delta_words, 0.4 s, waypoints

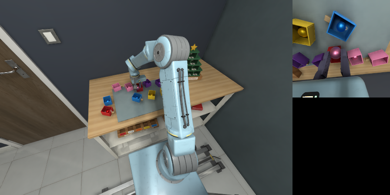R -78 519 568, 1 100 0, -95 1 -32, 27. Base. Camera 626, 0 75 66, 100 0 0

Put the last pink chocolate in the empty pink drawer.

R right 1 close 4 B500537500
